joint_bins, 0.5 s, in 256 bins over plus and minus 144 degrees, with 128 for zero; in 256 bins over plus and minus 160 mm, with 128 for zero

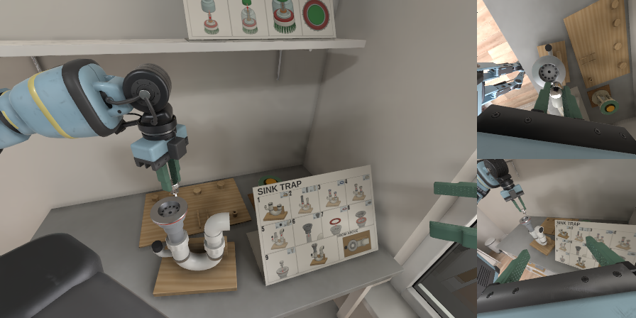R joints 63 49 -27 117 -76 66 -19, 442 -138 422, 23 89 -40, 96 -27 -4, 110. L joints 131 70 -102 121 -74 99 148, 360 338 354, 0 1 -100, 99 12 1, 23. Torso joints 500. Base. Camera 115 40 645, 75 38 -55, 45 -89 0

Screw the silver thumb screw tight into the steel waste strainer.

128 128 128 128 128 128 128 255 128 130 128 132 128 128 127 1 128 128 128 128
